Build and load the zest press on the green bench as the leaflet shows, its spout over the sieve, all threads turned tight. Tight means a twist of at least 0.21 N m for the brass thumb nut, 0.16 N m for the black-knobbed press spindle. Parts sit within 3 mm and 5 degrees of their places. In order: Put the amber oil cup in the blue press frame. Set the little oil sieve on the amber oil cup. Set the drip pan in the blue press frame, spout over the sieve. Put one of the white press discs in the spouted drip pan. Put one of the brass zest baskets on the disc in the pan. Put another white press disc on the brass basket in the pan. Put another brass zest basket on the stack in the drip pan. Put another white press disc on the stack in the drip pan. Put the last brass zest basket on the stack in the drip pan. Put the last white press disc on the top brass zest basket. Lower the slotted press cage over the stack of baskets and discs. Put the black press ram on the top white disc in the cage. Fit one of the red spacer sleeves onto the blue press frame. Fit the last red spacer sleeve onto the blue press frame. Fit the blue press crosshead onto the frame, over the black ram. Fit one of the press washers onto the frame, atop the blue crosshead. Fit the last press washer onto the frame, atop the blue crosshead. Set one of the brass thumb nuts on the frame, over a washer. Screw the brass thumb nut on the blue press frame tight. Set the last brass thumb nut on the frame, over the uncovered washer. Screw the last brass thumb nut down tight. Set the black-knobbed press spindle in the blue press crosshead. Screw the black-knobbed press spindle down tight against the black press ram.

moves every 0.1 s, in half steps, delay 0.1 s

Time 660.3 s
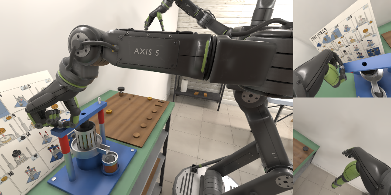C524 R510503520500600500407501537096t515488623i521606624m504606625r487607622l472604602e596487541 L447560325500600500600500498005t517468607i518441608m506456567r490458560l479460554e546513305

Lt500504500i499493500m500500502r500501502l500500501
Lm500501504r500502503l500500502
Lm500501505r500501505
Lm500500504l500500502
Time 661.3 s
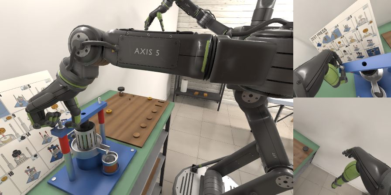C524 R510503520500600500407501537096t515488623i521606624m504606625r487607622l472604602e596487541 L447560325500600500600500498012t517472607i517434608m506457574r490460566l478460558e546513305

L502458504
L508436518500502500500l501501501
L517426545500504500500
L529446573500504500500
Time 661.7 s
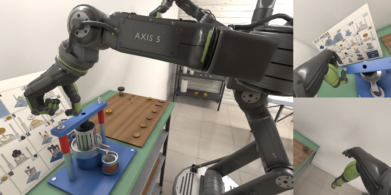C524 R509503520500600500407501537096t515488623i521606624m504606625r487607622l472604602e596487541 L448551327500600500600500497014t517474607i517433608m506456574r490460566l479461559e545512305

L537484591500506500500
L539514600500508500500
L539530600501506498500
L539532602501506498500e483492513
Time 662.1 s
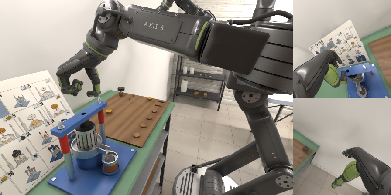C524 R510503520500600500407501537096t515488623i521606624m504606625r487607622l472604602e596487541 L455549347499600500600501492014t517474607i517433608m506456574r490460566l479461560e545511305

L539532602500508500500e479486516
L538530601500508500500
L541532601500508500500
L541532601500506500500
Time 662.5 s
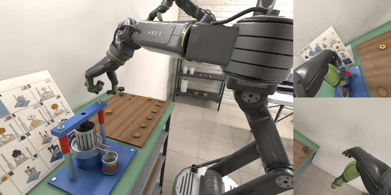C524 R510503520500600500407501537096t515488623i521606624m504606625r487607622l472604602e596487541 L464558372500600500599500486014t517474607i517433608m506456574r490460566l479461560e539509310

L542532599500506500500
L547532597500508500500e457488542
L551532595500508500500e455486548
L553530594500508500500
